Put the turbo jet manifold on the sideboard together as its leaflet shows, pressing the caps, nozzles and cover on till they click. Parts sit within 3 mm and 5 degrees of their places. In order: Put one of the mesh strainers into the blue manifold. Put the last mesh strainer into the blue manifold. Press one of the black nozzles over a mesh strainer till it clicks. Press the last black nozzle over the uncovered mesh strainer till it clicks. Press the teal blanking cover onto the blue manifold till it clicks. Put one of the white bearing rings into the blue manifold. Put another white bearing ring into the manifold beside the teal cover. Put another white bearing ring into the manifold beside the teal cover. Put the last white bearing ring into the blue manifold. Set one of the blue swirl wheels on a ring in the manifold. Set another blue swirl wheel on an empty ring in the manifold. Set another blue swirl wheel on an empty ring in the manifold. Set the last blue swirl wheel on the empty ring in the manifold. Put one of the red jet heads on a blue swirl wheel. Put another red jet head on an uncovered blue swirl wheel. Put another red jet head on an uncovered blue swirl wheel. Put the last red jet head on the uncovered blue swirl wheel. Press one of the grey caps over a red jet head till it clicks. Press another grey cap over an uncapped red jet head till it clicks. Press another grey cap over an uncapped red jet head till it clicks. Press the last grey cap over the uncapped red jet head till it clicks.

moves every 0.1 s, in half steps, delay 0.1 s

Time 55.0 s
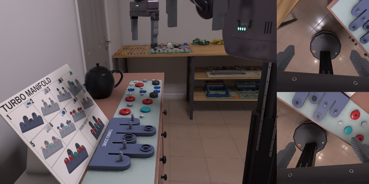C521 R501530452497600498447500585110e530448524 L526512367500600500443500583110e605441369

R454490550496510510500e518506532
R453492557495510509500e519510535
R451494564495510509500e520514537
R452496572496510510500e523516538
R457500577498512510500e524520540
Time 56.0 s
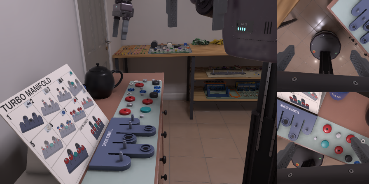C521 R476532489481598491464501593110e542460548 L526512367500600500444500583110e605441369

R491548567498502501500e508548534
R497556560499500498500e502552530
R504562550500496496500e498554525
R508568540500492496500e493556520
R511570530502490495500e490556517
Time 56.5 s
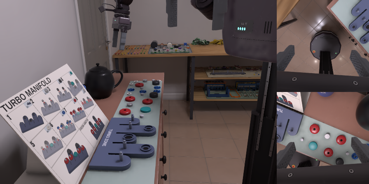C521 R473548507483598489463504593110e546477559 L526512367500600500444500583110e605441369

R514570522504488494500e486554513
R517568514504486494500e483550507
R516564506504484494500e480550504
R515562500504482494500e476550499
R516558497506482493500e478540499
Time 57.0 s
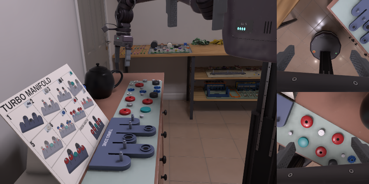C521 R476568512490599489451505587110e542490561 L526512367500600500443500582110e605441369

R517552495506480493500e476536495
R515546494507480495500e475536493
R513540495507480497500e477530492
R513534495506482498500e478524490
R511528495506484498500e481518491
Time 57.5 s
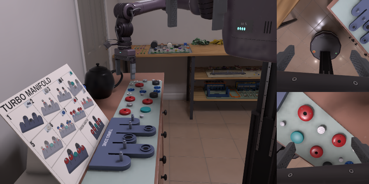C521 R479582511497600494435503576110e537498560 L526512367500600500443500583110e605441369

R509524496506484498500e478516490
R509520496506486498500
R506514498504490500500
R506512498504492498500
R506506498504492498500
